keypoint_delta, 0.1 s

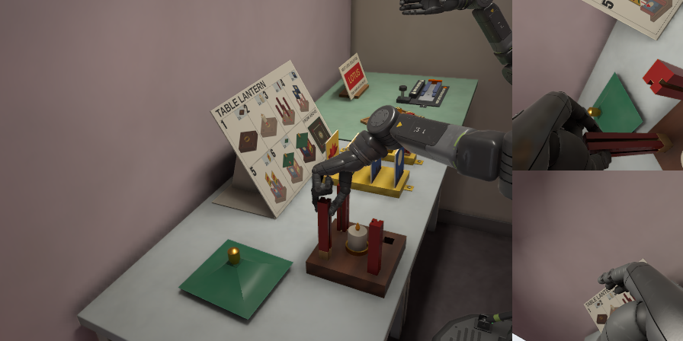R 475 233 1360, -62 -3 -78, -78 -3 62, 96, tips 15 -12 123, 21 106 124, 4 106 125, -13 107 122, -28 104 102. L 102 552 784, -26 88 -40, 87 3 -50, 7, tips 15 -32 123, 16 -62 125, 7 -45 62, -10 -43 56, -22 -42 51. Base. Camera 725, -5 49 87, 100 9 0

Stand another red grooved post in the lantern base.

R500500500 L499513497496499504508500497t507460479i508541476m500500500r500501500l500500500 B500500500
